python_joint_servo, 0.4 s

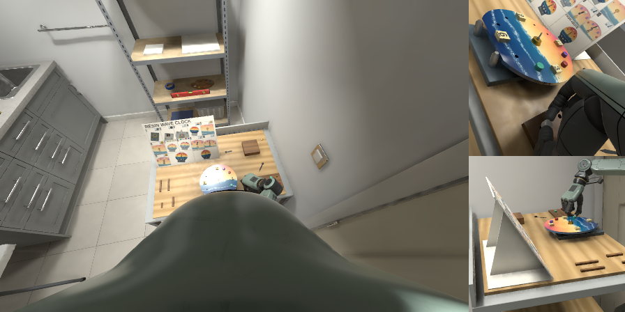R joints 35 -5 93 36 -79 -79, 444 -101 30, 0 0 -100, 76 65 0, 2, tips 23 40 128, 24 70 131, 8 53 78, -13 50 70. Torso joints 822. Base. Camera 99 -3 968, 53 -2 -85, -4 -100 0
arm.servo_j([0.604, -0.085, 1.625, 0.631, -1.384, -1.380])
arm.gripper.move(0.002)
arm.move_thumb(0.023, 0.040, 0.128)
arm.move_index(0.024, 0.070, 0.131)
arm.move_middle(0.008, 0.053, 0.078)
arm.move_ring(-0.013, 0.050, 0.070)
torso.move(0.822)
base.move(0.000, 0.000, 0.000)

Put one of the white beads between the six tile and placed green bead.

arm.servo_j([0.555, -0.116, 1.778, 0.621, -1.480, -1.307])
arm.gripper.move(0.000)
arm.move_thumb(0.024, 0.049, 0.125)
arm.move_index(0.026, 0.062, 0.127)
arm.move_middle(0.008, 0.053, 0.076)
arm.move_ring(-0.013, 0.051, 0.067)
